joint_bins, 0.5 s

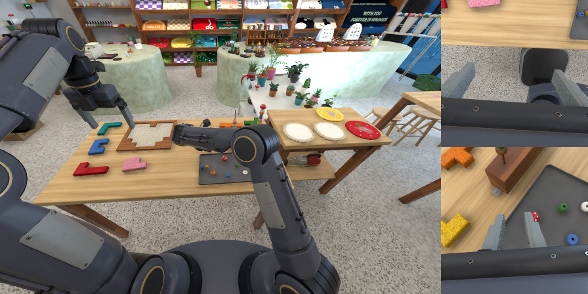R joints -37 62 7 67 -67 81 -66, 579 27 135, 47 -52 -71, -74 -67 0, 27. L joints -7 12 -8 61 -19 105 -7, 433 343 377, 0 0 -100, 0 -100 0, 110. Torso joints 455. Camera 53 1 669, 69 -1 -73, -1 -100 0

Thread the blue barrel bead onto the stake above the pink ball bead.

106 180 127 77 156 171 174 62 128 128 128 128 128 128 128 255 128
